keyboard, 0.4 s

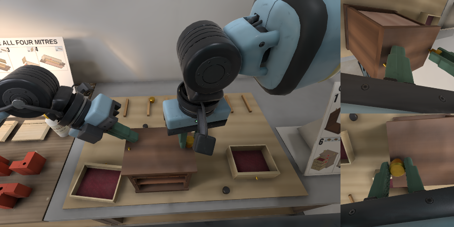R 45 317 183, 0 100 -1, -98 -1 -21, 24. L -93 330 202, 67 74 3, 74 -67 3, 0. Base. Head -3 50. Camera 520, 0 77 64, 100 0 0

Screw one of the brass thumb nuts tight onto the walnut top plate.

R> a1 f4 x3
